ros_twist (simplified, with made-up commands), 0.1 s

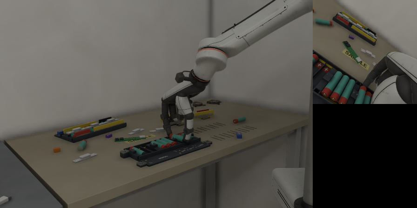R 240 477 839, 0 0 -100, 75 66 0, 42, tips 21 22 177, 21 107 178, 9 64 89, -15 61 79, -31 60 72. Base. Camera -748 472 1149, 98 7 -21, 6 -100 -3

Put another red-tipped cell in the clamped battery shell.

twist: {linear: {x: 0.001, y: 0.009, z: 0.053}, angular: {x: 0.00, y: 0.00, z: 0.00}}
gripper: {position: 0.045}
thumb: {thumb_x: 0.000, thumb_y: -0.015, thumb_z: 0.000}
index: {index_x: 0.000, index_y: 0.000, index_z: 0.000}
middle: {middle_x: 0.000, middle_y: 0.000, middle_z: 0.000}
ring: {ring_x: 0.000, ring_y: 0.000, ring_z: 0.000}
little: {little_x: 0.000, little_y: 0.000, little_z: 0.000}
cmd_vel: {linear: {x: 0.000, y: 0.000}, angular: {z: 0.00}}
